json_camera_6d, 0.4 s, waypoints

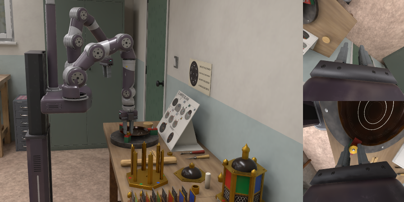R -132 171 1808, -2 98 21, 91 -7 40, 25. L -302 -173 2192, 4 96 29, -67 -19 72, 34. Base. Camera 1470, 3 -98 -22
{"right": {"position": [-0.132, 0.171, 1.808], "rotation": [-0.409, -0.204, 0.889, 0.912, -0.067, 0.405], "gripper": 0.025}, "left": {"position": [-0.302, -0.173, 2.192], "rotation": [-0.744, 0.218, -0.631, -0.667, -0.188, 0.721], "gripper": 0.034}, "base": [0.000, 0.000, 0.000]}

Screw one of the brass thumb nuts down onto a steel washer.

{"right": {"position": [-0.132, 0.172, 1.808], "rotation": [0.014, -0.213, 0.977, 1.000, 0.023, -0.009], "gripper": 0.000}, "left": {"position": [-0.251, -0.126, 2.146], "rotation": [-0.681, 0.218, -0.699, -0.732, -0.172, 0.660], "gripper": 0.046}, "base": [0.000, 0.000, 0.000]}
